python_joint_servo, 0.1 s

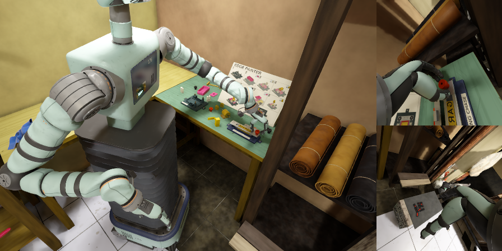R joints -36 31 2 141 39 -69 35, 242 -321 66, 0 0 -100, 100 0 0, 81, tips 13 -10 103, 18 89 104, 3 90 105. L joints 35 46 -40 95 48 -71 64, 539 245 60, -1 0 -100, -100 4 1, 31, tips 13 -18 104, 20 -62 105, 6 -61 106. Torso joints 256. Base. Camera 439 -581 725, -23 73 -64, 95 30 0
right.servo_j([-0.623, 0.546, 0.043, 2.456, 0.679, -1.207, 0.603])
right.gripper.move(0.081)
right.move_thumb(0.013, -0.010, 0.103)
right.move_index(0.018, 0.089, 0.104)
right.move_middle(0.003, 0.090, 0.105)
left.servo_j([0.609, 0.810, -0.694, 1.650, 0.844, -1.233, 1.116])
left.gripper.move(0.031)
left.move_thumb(0.013, -0.018, 0.104)
left.move_index(0.020, -0.062, 0.105)
left.move_middle(0.006, -0.061, 0.106)
torso.move(0.256)
base.move(0.000, 0.000, 0.000)

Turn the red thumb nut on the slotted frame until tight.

right.servo_j([-0.622, 0.547, 0.043, 2.455, 0.679, -1.206, 0.602])
left.servo_j([0.594, 0.621, -0.606, 1.628, 0.695, -1.669, 1.663])
